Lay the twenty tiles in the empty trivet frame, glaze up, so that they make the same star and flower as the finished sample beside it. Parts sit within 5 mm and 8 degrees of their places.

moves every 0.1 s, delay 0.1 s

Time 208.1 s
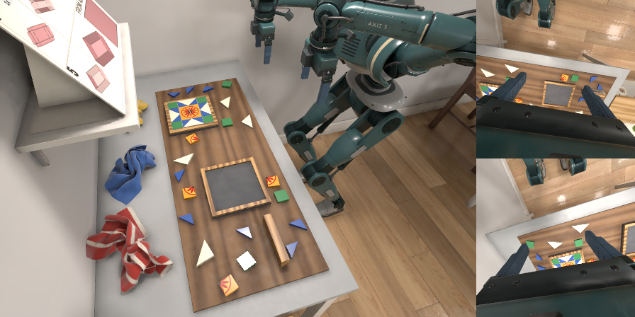C550 R521652503500600500522500403110e522629571 L552634425501600501522500402110e620580394

hold
B503502501
B509507505
B518513511
B527519516
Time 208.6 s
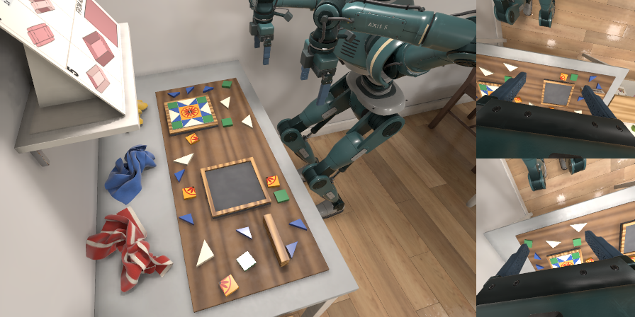C550 R519652498500600499524499403110e518629566 L550634421500600500523500403110e618580390

B535525519
B541529522
B545532525
B547535527
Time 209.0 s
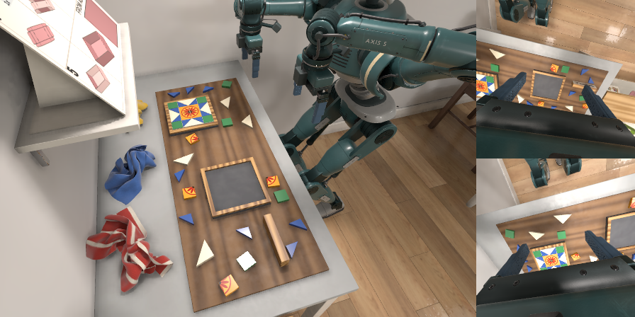C550 R506652474500600500530499405110e500629543 L542634400500600501530500404110e613580374

B547536527
B546534527
B544532525
B539529522
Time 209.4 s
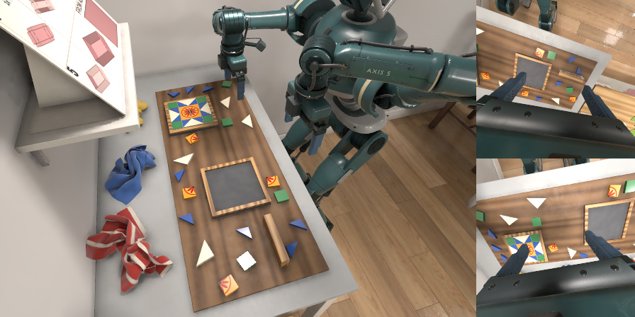C550 R493652445500600500538500408110e482629513 L535634373500600501537501407110e608580354

B533524519
B526518515
B518513510
B509507505
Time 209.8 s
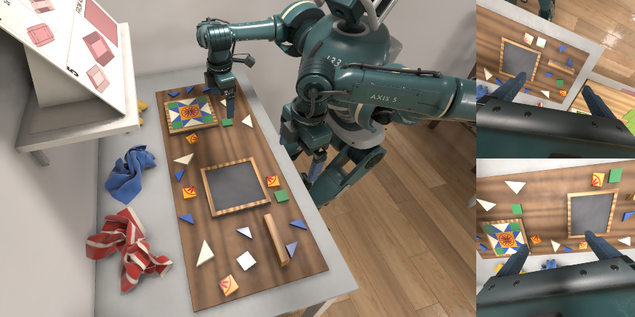C550 R486652427501600500542500409110e472629495 L532634358501600501542501409110e605580342

hold
hold
hold
hold
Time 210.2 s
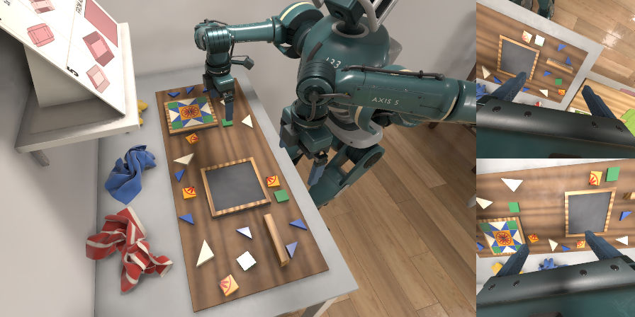C550 R486652427500600500543500410110e472629494 L532634358500600501542500409110e605580341

hold
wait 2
L500500499
L501500497
L502499492500499501500
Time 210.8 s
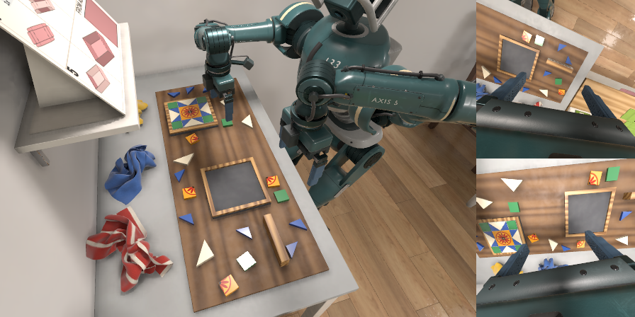C550 R486652426500600500543500410110e472629494 L532634357500600501542500409110e606580341

L503499486500499502500e510504498
L505499481501499503500e514505498
L507499477501499504500e518508497
L509500473500498505500e520512497
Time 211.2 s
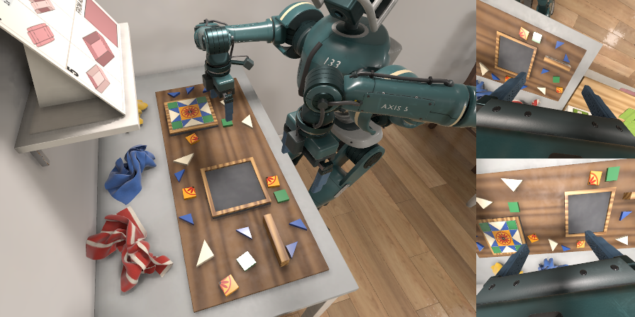C550 R486652426500600500543499410110e472629494 L534634350497600502543503410110e611583340

L511502470501498505500e521515496
L513505467502499505500e522517495
L515509466502500505500e522520495
L515513466502501505500e521525494
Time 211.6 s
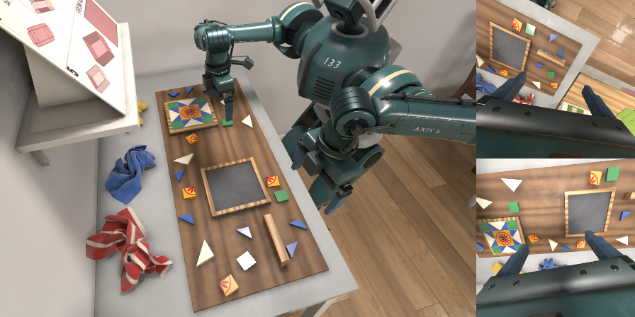C550 R486652426500600500543499410110e472629494 L539635337488599504544509411110e621591338

L515517467502502505500e519529493
L514522469503503505500e517531493
L512528473503505504500e513533493
L508533477503507504500e508535492
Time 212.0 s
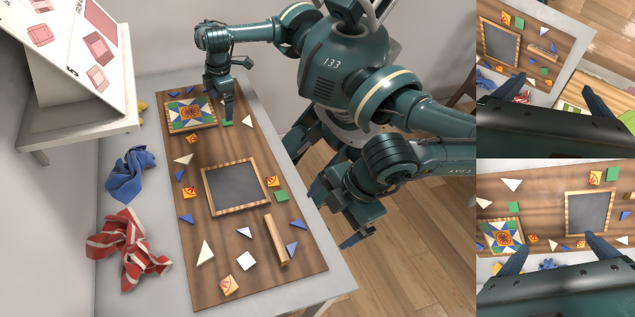C550 R486652426500600500543499410110e472629494 L545644323480598509540517410110e629605334

L503536482503509504500e504537492
L498539488503511503500e497538491
L492541494503513503500e491537490
L486541499502516503500
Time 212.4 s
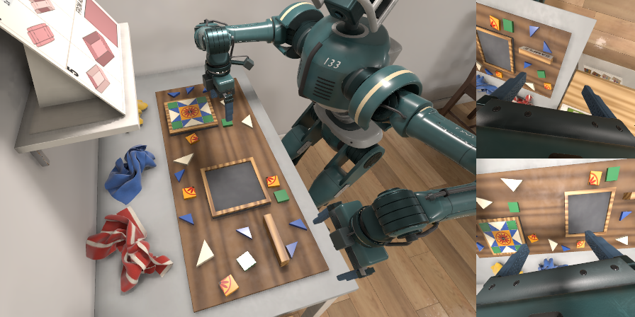C550 R486652426500600500543500410110e472629494 L546660316477596518524523406110e628622331

L480539503501518502500e479534490
L476537508500520501500e474531491
L472533511498521501500e471522492
L470529513496522501500e470519494
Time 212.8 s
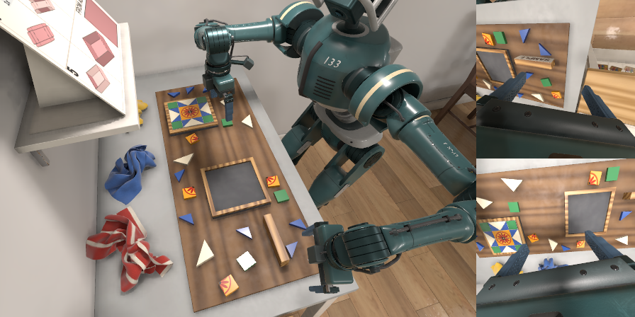C550 R486652426500600500543500410110e472629494 L536677318480595526495525403110e617635327

L470524514495522501500e467515495
L470521514494522500500e466508496
L471516513493522500500e465504497
L472512512492522499500e465499498
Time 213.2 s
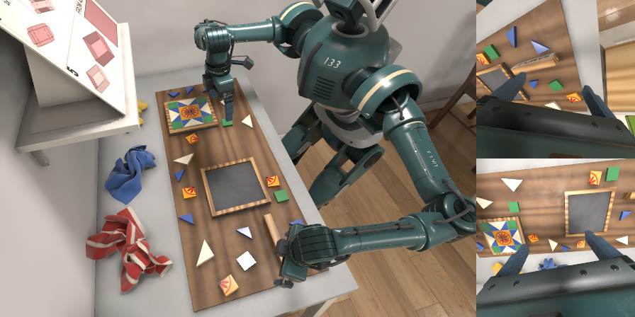C550 R486652426500600500543500410110e472629494 L523687324488596524462517409110e602639325

L475508510492521499500e467496499
L477504508491519499500e472496501
L480503506491517499500e475495502
L483501504492515499500e478492502
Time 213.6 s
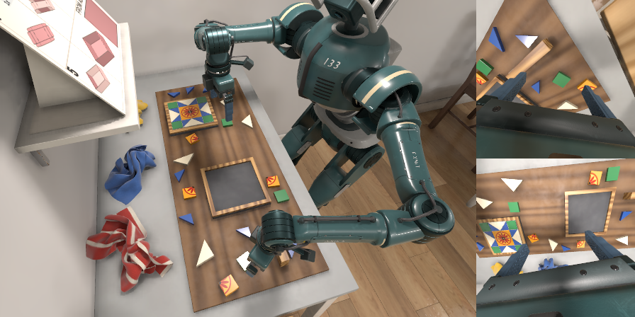C550 R486652426500600500543500410110e472628494 L512690328495599514436508424110e588637325

L485499502492513499500e480492502
L488498501493510499500e485491501
L491498501494508499500e488491501
L493498500496506499500
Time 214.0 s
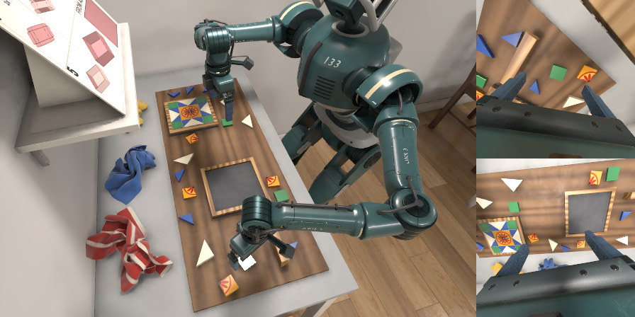C550 R486652427500600500543500410110e472629494 L506691329499600503423501436110e581634326

L496499500498504499500
L499500500
hold
hold
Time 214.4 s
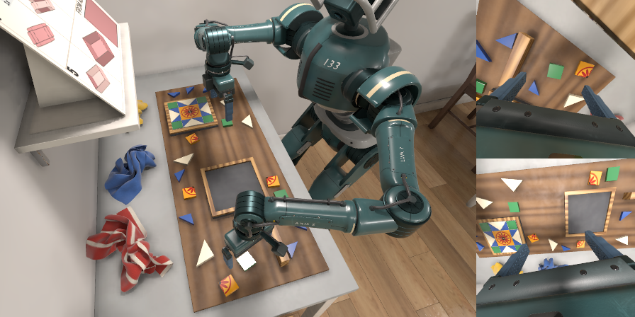C550 R486652426500600500543500410110e472629494 L505690329500600500420500441110e580633326

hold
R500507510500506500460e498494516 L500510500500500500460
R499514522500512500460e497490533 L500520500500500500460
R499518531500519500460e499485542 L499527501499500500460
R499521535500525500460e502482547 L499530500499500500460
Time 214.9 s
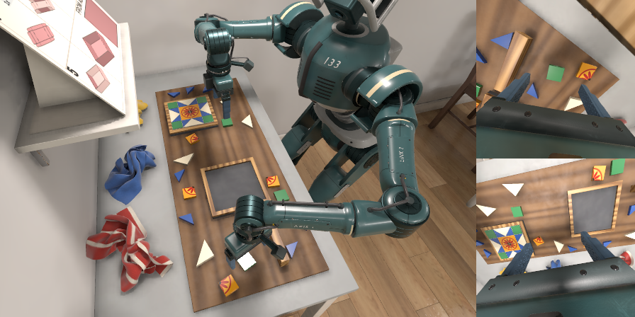C550 R486658435500600500526500404086e471625506 L504697329500600500420500441087e579636326

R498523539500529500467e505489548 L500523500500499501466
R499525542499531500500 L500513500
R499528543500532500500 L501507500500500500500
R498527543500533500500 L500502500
